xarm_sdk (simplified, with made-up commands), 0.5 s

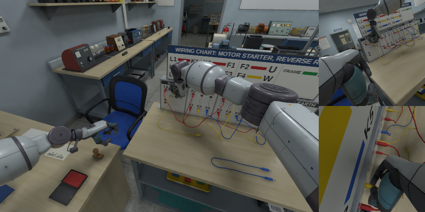R 987 -96 994, 55 49 -67, -27 -65 -71, 0, tips 21 44 133, 28 68 137, 9 56 78. L 649 256 918, 19 -45 -87, -74 52 -43, 13, tips 24 -35 133, 26 -82 136, 9 -55 93. Base. Head 0 38. Camera 161 0 1520, 79 0 -62, 0 -100 0
right.set_servo_cartesian([987.1, -96.3, 994.3, -133.6, -13.1, -36.0])
right.set_gripper_position(0)
right.move_thumb(20.6, 43.9, 132.7)
right.move_index(27.8, 68.2, 136.7)
right.move_middle(8.8, 56.2, 78.0)
left.set_servo_cartesian([648.8, 256.1, 918.3, -153.8, -13.3, -131.9])
left.set_gripper_position(93)
left.move_thumb(24.0, -34.8, 133.3)
left.move_index(25.7, -81.8, 135.8)
left.move_middle(8.9, -54.7, 92.9)
base.move(0.0, 0.0, 0.0)
head.move(0.0, 38.0)

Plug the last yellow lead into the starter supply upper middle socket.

right.set_servo_cartesian([975.4, -99.5, 998.9, -133.6, -13.0, -36.1])
right.set_gripper_position(10)
right.move_thumb(20.9, 41.0, 133.1)
right.move_index(27.6, 70.1, 136.8)
right.move_middle(8.9, 56.2, 78.1)
left.set_servo_cartesian([649.0, 256.0, 918.9, -153.8, -13.3, -131.9])
left.set_gripper_position(92)
left.move_thumb(24.1, -35.0, 133.2)
left.move_middle(8.9, -54.6, 92.2)
